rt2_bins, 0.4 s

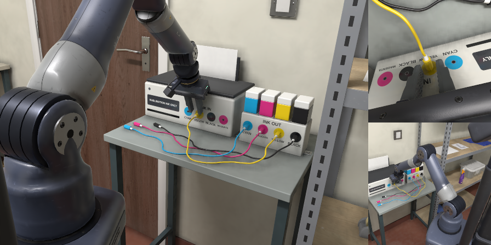R 645 -211 84, 40 -17 -90, 40 92 0, 24. Camera -397 -266 458, 92 8 -38, 10 -99 3

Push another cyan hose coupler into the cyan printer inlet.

0 122 162 148 128 129 197 200
